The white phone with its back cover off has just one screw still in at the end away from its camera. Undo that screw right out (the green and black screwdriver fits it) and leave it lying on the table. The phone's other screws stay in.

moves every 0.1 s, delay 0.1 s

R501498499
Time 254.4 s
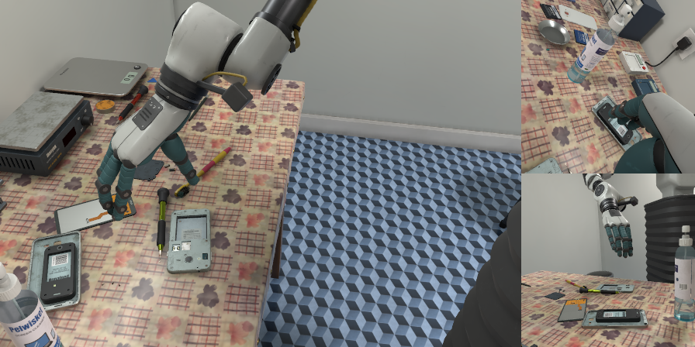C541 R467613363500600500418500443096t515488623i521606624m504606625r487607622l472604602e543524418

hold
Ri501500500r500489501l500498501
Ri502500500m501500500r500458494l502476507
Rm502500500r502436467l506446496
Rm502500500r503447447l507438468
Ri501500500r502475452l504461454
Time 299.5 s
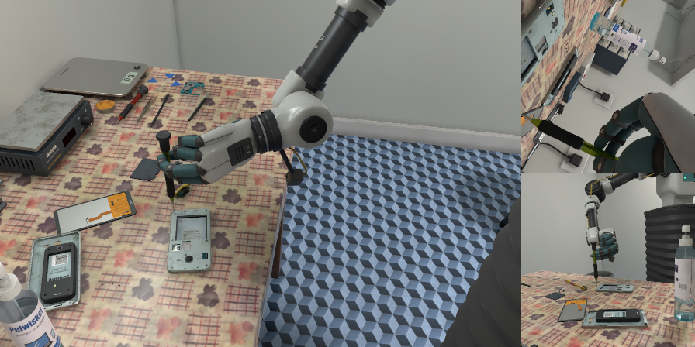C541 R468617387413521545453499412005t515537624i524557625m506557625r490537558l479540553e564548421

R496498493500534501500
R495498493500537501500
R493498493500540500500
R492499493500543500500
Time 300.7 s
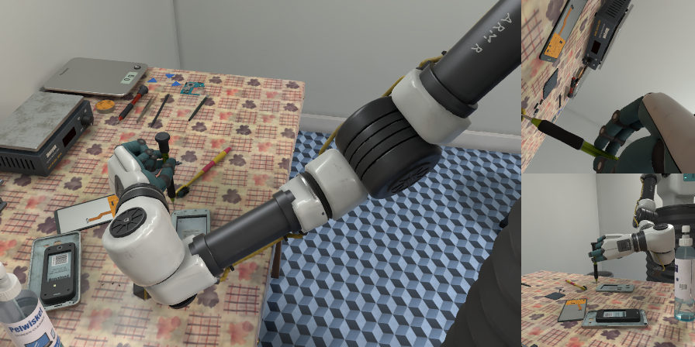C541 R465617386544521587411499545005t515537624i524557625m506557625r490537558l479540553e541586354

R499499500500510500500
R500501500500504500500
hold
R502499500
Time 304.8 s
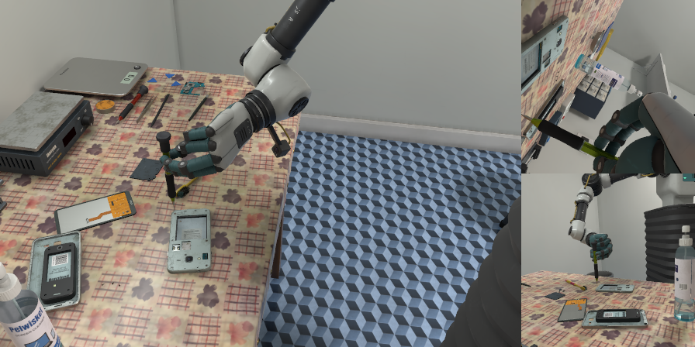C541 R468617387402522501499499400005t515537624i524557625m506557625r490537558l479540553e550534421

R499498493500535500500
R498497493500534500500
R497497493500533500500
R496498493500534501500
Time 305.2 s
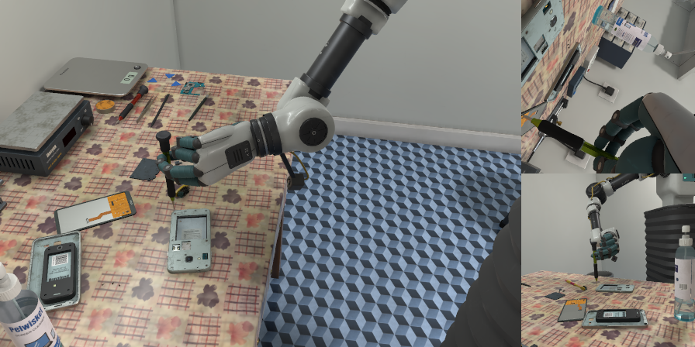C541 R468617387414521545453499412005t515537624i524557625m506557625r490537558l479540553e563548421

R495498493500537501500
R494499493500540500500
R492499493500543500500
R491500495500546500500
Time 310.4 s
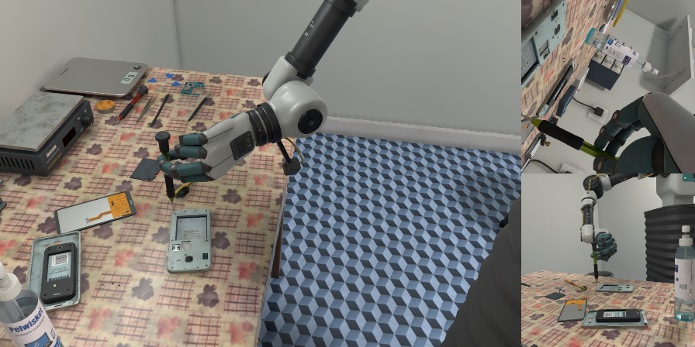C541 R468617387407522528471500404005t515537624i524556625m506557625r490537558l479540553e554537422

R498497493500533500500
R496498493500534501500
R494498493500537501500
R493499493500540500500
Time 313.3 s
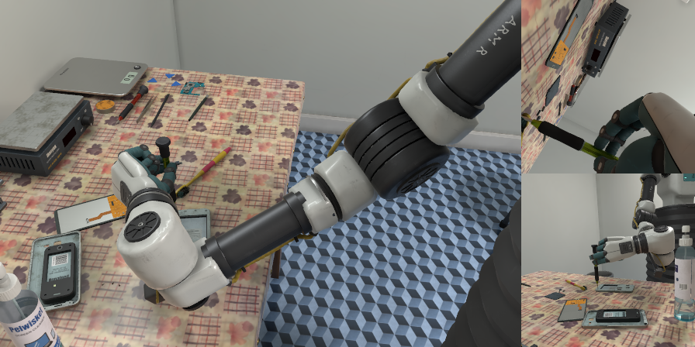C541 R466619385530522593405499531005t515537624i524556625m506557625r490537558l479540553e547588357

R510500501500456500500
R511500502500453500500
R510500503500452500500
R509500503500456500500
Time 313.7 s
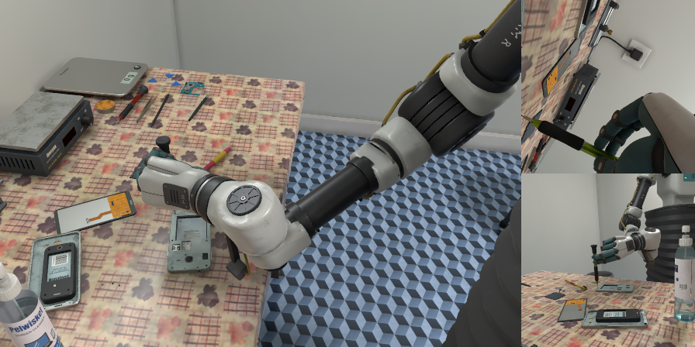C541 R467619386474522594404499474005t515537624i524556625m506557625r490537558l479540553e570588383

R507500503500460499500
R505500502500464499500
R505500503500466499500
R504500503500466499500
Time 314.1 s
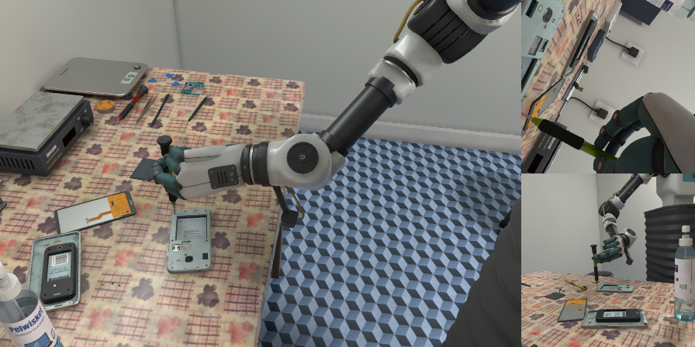C541 R468619386427521565433499426005t515537624i524556625m506557625r490537558l479540553e573565412

R503500504500466499500
R502500505500466499500
R502500505501466499500
R501500505501469499500
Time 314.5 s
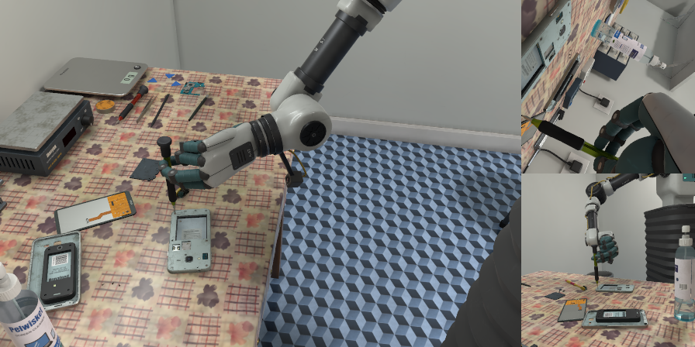C541 R468619387406521525474499403005t515537624i524556625m506557625r490537558l479540553e558543421

R501500504500475499500
R501500503500481499500
R501500502501485499500
R500498502501490499500
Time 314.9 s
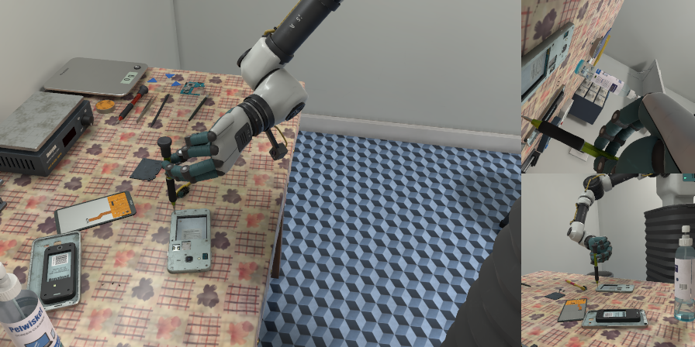C541 R468619387403521490510499401005t515537624i524556625m506557625r490537558l479540553e551539420

R500493501
R500491498501502499500
R501491496500509500500
R501493494500516500500
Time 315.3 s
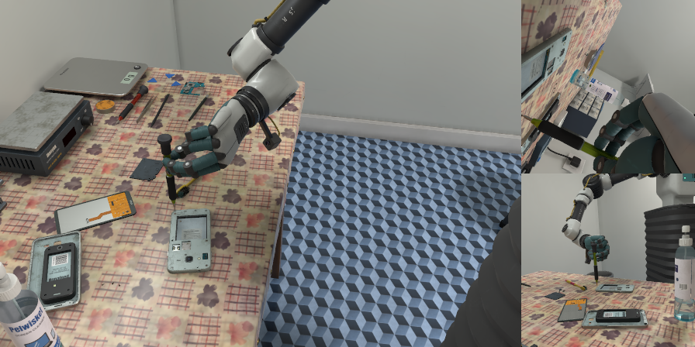C541 R468618388404522483518499402005t515537624i524556625m506557625r490537558l479540553e549536420

R501495494500521501500
R500497493500526501500
R500498494500532500500
R499498493500535500500
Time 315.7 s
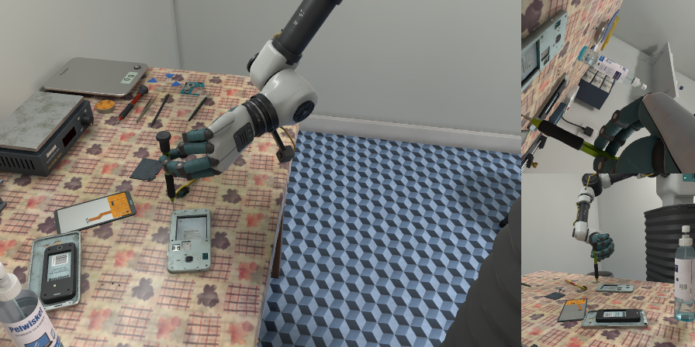C541 R468617387403522510489499401005t515537624i524556625m506557625r490537558l479540553e551535422

R498498493500535500500
R497498493500533500500
R496497493500533500500
R495498493500536501500
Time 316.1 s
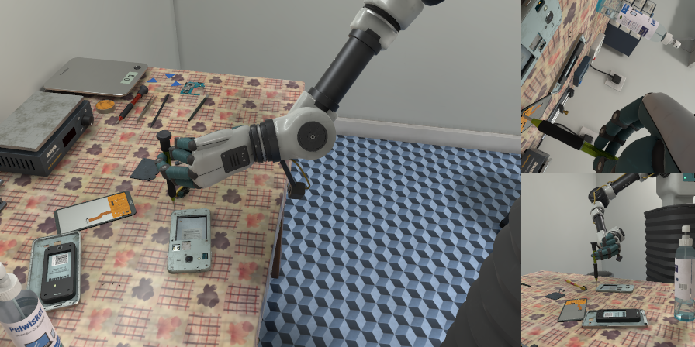C541 R468617387419522554444499417005t515537624i524556625m506557625r490537558l479540553e567554419

R494499493501540501500
R493499494501543500500
R491499495500546499500
R491499496500548499500
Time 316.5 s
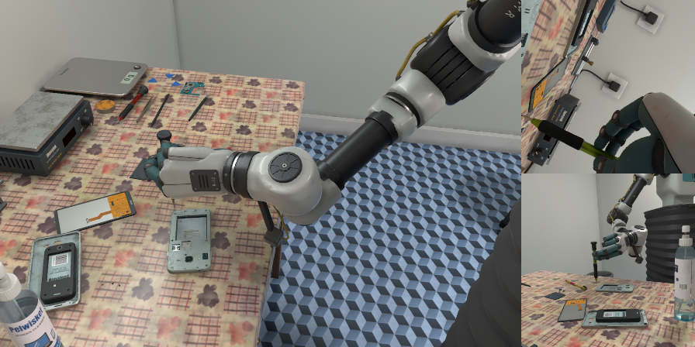C541 R467617386459522588409499458005t515537624i524556625m506557625r490537558l479540553e573582393

R491499497500546500500
R492498498501544500500
R494497500501537500500
R496496500501530501500
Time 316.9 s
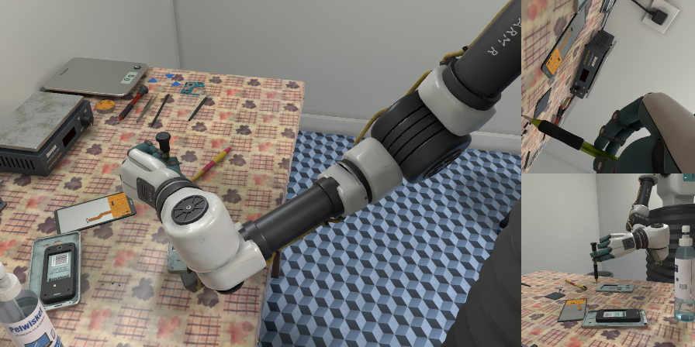C541 R466617386520523595402500520005t515537624i524556625m506557625r490537558l479540553e552590363

R497496501501524501500
R498497501500518501500
R500499501500510500500
R501501501
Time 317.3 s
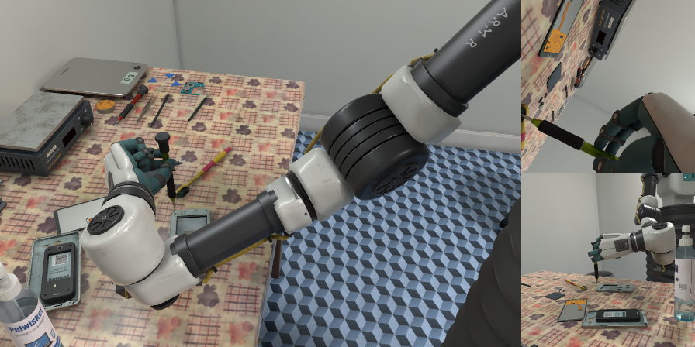C541 R465617385552522583415500553005t515537624i524556625m506557625r490537558l479540553e535582350

R502501500
hold
hold
hold
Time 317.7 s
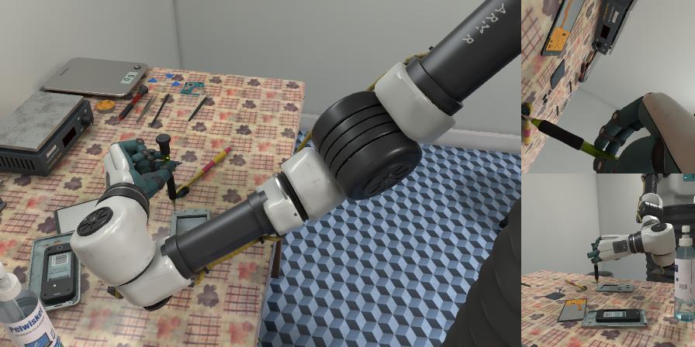C541 R465618386554522581417500556005t515537624i524556625m506557625r490537558l479540553e533581348

R501500500
R500502500
R501503500
R501502499
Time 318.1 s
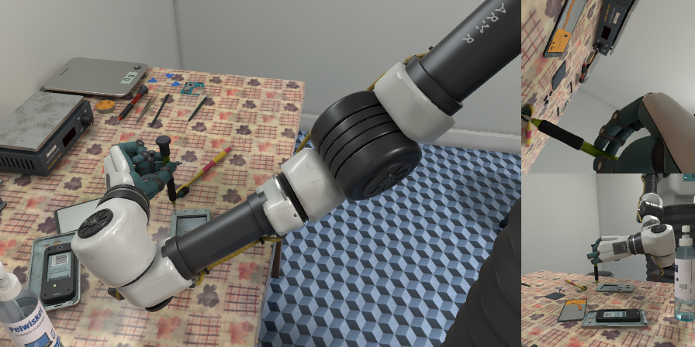C541 R465619386554522581417500556005t515537624i524556625m506557625r490537558l479540553e533580348

R502501499500496500500
R503501499499491500500
R505500499499486500500
R505500499500482500500
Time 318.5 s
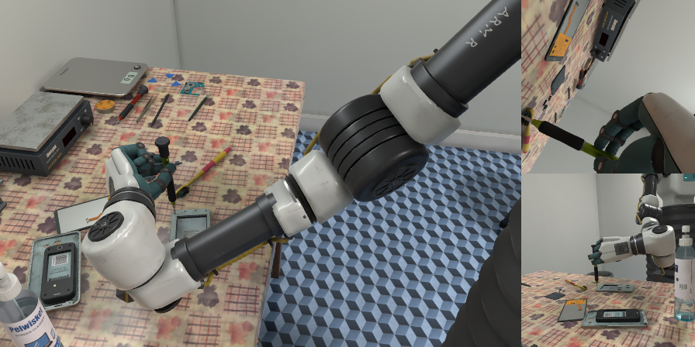C541 R465619386548522585413500549004t515537624i524556625m506557625r490537558l479540553e535582349

R506501499500475500500
R508501499500469500500
R510501499500461500500
R510500501500456500500
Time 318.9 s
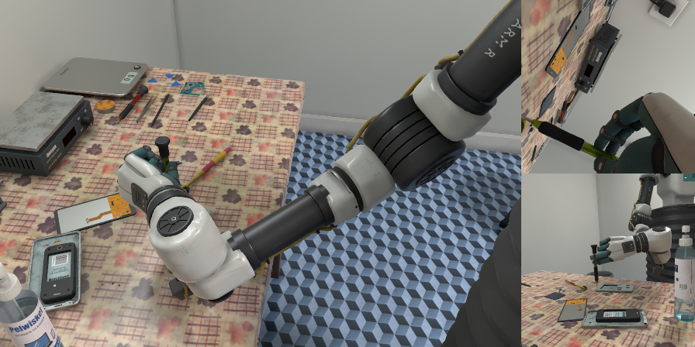C541 R466619385513522597401499514004t514537624i524556625m506557625r490537558l479540553e552590362

R511500502500453500500
R510500503500452500500
R509500503500455500500
R507500502500460499500
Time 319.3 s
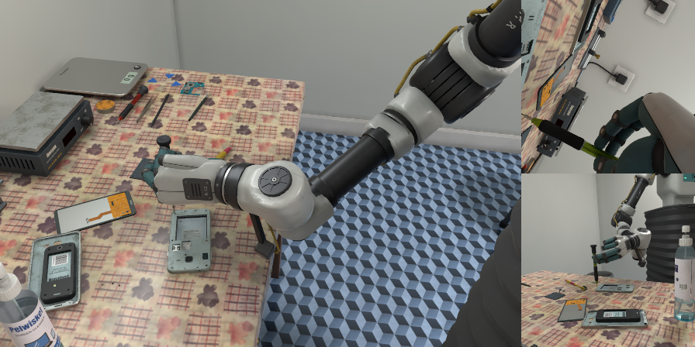C541 R467619386452522585413499451005t515537624i524556625m506557625r490537558l479540553e573583391

R505500502500464499500
R504500503500466499500
R504500504501466499500
R504500504501466499500
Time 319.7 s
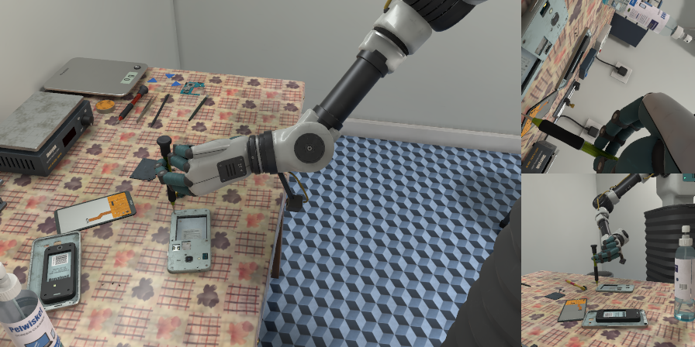C541 R468619387414521547452499412005t515537624i524557625m506557625r490537558l479540553e566552419

R502500504500466499500
R501500505500466499500
R501500505500469499500
R501500504500475499500
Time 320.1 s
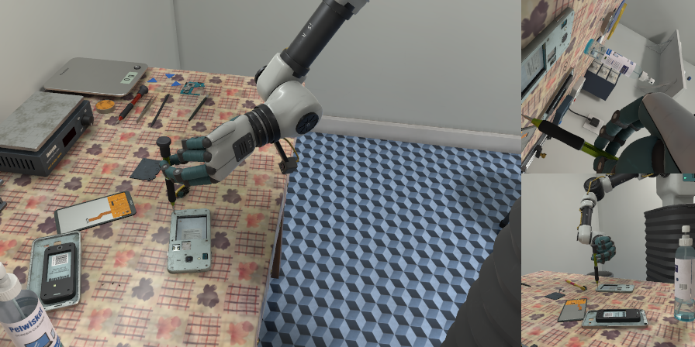C541 R468619387403521508492499400005t515537624i524556625m506557625r490537558l479540553e555540421

R501500503501481499500
R501500503501485499500
R500498502501490499500
R500493500
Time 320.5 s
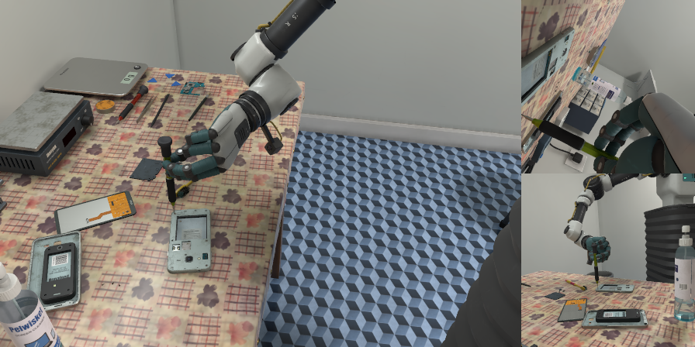C541 R468619388404522482518499402005t515537624i524556625m506557625r490537558l479540553e550539420

R500491498501502499500
R501491496500509500500
R501493494500516500500
R501496494500521500500
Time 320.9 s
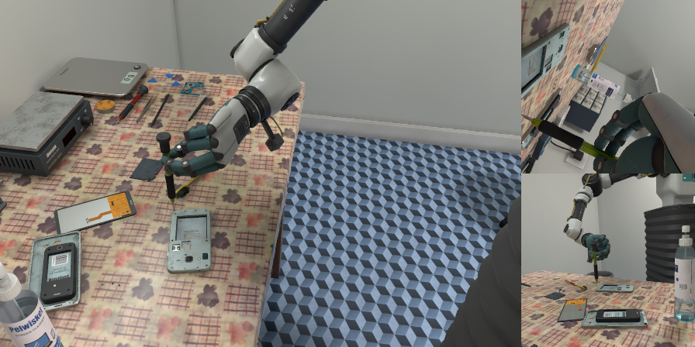C541 R468617387403522489511499401005t515537624i524556625m506557625r490537558l479540553e548535420

R500497493500527500500
R500498493500532501500
R499497493500534501500
R498497493500535500500
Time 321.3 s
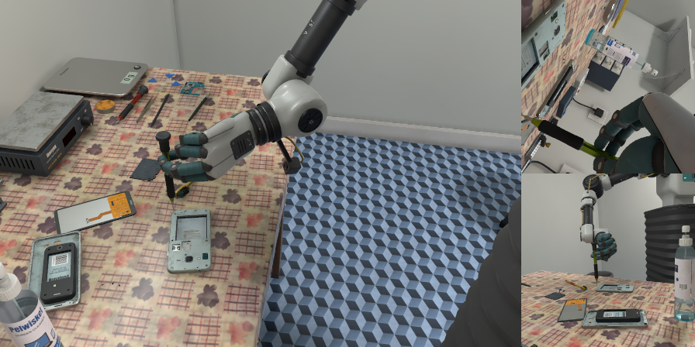C541 R468617387407522528471500404005t515537624i524556625m506557625r490537558l479540553e554537422

R497497493500534500500
R496498493500534500500
R495499493500537501500
R493499493500540501500
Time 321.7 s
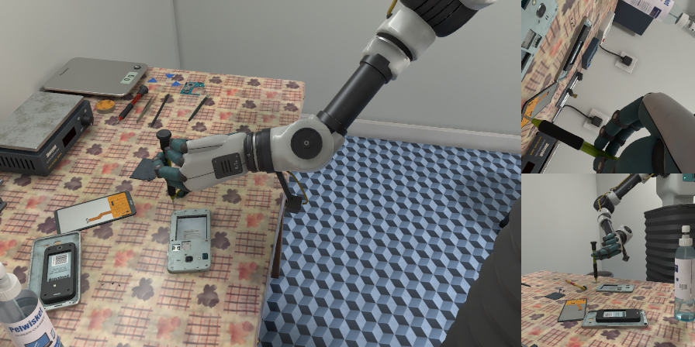C541 R468616387430522568430500428005t515537624i524556625m506557625r490537558l479540553e571560415

R493499493500542500500
R492499494500545500500
R491499496500548500500
R491499497500546500500
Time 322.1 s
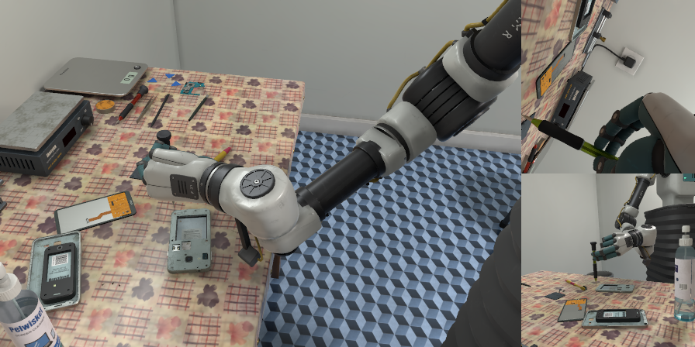C541 R467617386481523596402499481005t515537624i524556625m506557625r490537558l479540553e570587385

R492498498501544500500
R494497499501537500500
R495496499500531500500
R497496500500523500500
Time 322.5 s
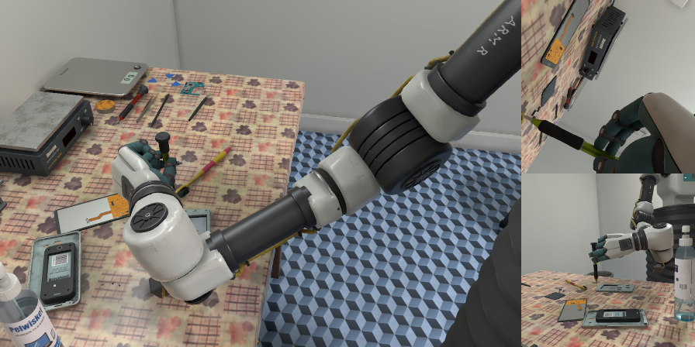C541 R465617386536522591407500537005t515537624i524556625m506557625r490537558l479540553e547588358

R498496501501517501500
R500499501501510501500
R501501500
hold
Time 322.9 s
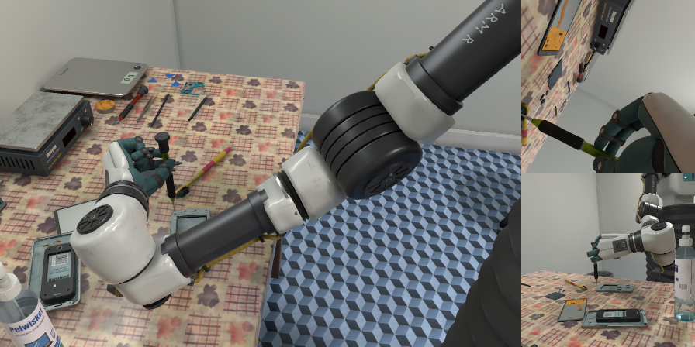C541 R465617386554522581417500556005t515537624i524556625m506557625r490537558l479540553e533581349

hold
R501499500
hold
hold
